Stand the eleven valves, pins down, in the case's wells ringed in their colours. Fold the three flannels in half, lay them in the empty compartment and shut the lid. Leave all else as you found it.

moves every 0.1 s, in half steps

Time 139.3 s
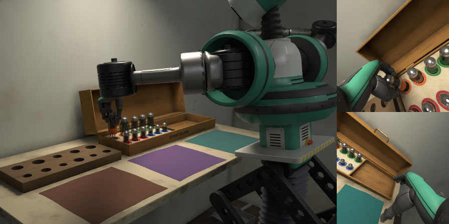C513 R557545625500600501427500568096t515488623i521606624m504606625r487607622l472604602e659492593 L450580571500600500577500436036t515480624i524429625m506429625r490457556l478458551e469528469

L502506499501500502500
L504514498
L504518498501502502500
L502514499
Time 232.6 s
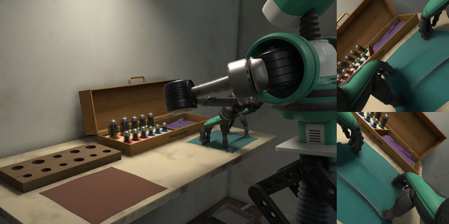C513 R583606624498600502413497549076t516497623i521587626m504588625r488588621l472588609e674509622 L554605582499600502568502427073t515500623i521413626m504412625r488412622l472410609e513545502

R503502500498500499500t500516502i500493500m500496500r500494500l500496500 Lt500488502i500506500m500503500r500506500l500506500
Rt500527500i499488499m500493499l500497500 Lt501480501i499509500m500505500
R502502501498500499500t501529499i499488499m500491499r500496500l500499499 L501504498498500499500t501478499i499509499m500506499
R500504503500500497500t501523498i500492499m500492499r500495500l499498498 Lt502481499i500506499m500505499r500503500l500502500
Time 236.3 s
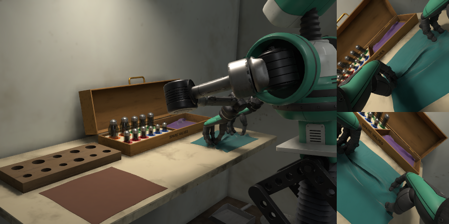C513 R584606623498600501413498549043t514516625i521561626m504586625r488558622l472590609e674508622 L555605582499600501567502426000t517456621i522444625m504444625r488449622l472447609e513545502

R502506501502500501500t501506499i500497499m500499500r499506500 L501508498500500500500t502483492i498516494l500501500
R502506501502500501500t502517497i499491498m500496500r500511500 Lt503482492r500501500l500501500
Rt503527493i499486495m500493499l500499500 Li499516494l500501500
Rt503531492i499485495m500492499r500504500 Lt502481491i498516493m500508496r500501500l500501500
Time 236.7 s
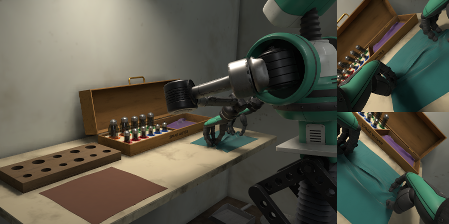C513 R584606623498600502413497549024t516529623i521555624m504582625r488567622l472590609e675509622 L555605582498600502567502426000t516457622i522445625m504447624r488450622l472448609e513545502

Rt502521494i499488496m500492499r500498500l500498500 Li498517493m500507497r500502500l500501500
Ri499490497m500493499r500496500l500498501 Ll500501500
Rt501514495i500488496m500494499r500495500l500497501 Lt502480491
Rt502515494i500487496m500495500r500495500l500498500 Ll500501500
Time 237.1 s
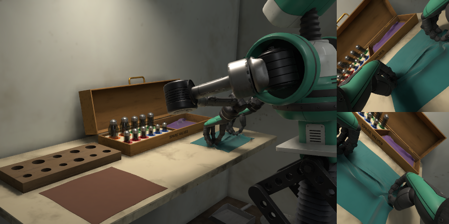C513 R584606623497600502413497549009t516538621i520551624m504573623r488563622l472588610e675509621 L555605582499600502567502426000t517457622i523445626m503448624r488452622l472449609e513545502

Rt502516493i499486495m500496500r500496500l500501500
Rt501517493i498486495m500497500r500496500l500501500 Li497517493
Rt502519493i499485495m500497500r500497500 Lm501506497
Ri500484494r500497500l501500500
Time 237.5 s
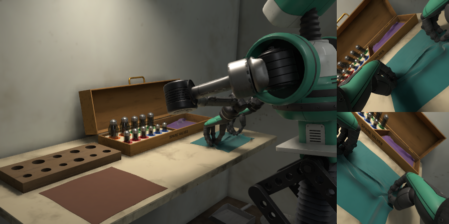C513 R584606623497600502413496549006t516539622i523550625m504569624r488558622l472587610e675509621 L555605582499600502567502426000t516457622i521445626m504448624r488452622l472450609e513545502

Rt502519493i496483493m500497500r500497500 Lr500501500l501501500
Rt503519492i496482491m500496499r500496500 L498506499t502479490
Ri499481491l500501500
Rt504519492r500497499
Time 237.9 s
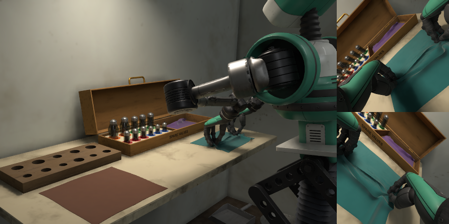C513 R584606623497600502413496549001t514542621i523550626m504565623r488555622l472588610e675509621 L555605582499600502567502426000t516457622i521445626m504448624r488453622l473451609e513545502

Rm500499500
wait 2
R502504504r500499500
R502502504 L498502499
R500500503
R500500503 L498500499
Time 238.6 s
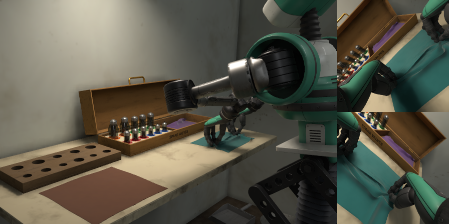C513 R584606623497600502413497549000t514542621i522551626m504564623r488554622l472588610e675509621 L555605582499600502567502426000t516457622i521445626m504448624r488453622l473451609e513545502

R500498503 L498498499
R503496502 L498496499
R502494501 L498494499
R500492500m500499500 L500492500
